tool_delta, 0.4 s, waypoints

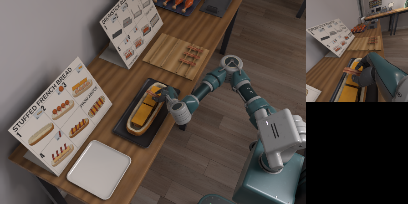R 42 1102 815, -68 63 36, 46 -1 89, 8, tips 15 31 124, 15 62 125, 7 45 63, -10 43 56, -22 42 51. Base. Camera 1212, 2 82 58, 100 -3 0

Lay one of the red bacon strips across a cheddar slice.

R502406510500506500492t501510498i502491497m500500501r500500500l501499500 B500500500
